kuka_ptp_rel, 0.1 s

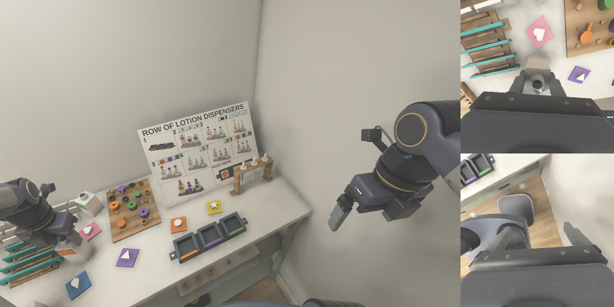R joints 9 -27 5 113 -17 93 -5, 218 -308 312, 0 0 -100, 0 -100 0, 110. L joints 2 20 -28 106 -11 47 -22, 391 396 93, 0 0 -100, -1 -100 0, 45. Torso joints 529. Base. Camera 52 -14 697, 71 -13 -69, -17 -98 0

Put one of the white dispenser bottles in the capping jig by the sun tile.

L: PTP_REL {A1 -0.54, A2 -0.77, A3 -0.06, A4 -0.31, A5 -0.30, A6 1.14, A7 0.35}
L: GRIP(42.1)
